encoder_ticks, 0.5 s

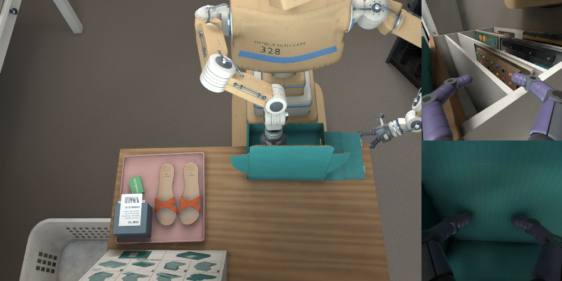R joints 115 -4 -119 90 -61 5 94, 452 -64 750, 26 -1 -97, 2 100 -1, 58, tips 0 -37 137, 0 37 137. L joints 70 67 -112 92 -11 37 34, 356 266 649, 14 -84 -53, 3 54 -84, 57, tips 0 37 137, 0 -37 137. Torso joints 333. Base. Camera 1022 -125 2155, -42 -11 -90, -2 99 -11
3353,2007,693,3070,1350,2100,3122,58,0,-37,137,0,37,137,2845,2809,772,3092,1926,2472,2432,57,0,37,137,0,-37,137,333,0,0,2048

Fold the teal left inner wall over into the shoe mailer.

3341,2008,688,3070,1361,2089,3121,58,0,-36,138,0,39,139,2999,2839,785,3247,1803,2346,2523,57,0,37,137,0,-37,137,333,0,0,2048
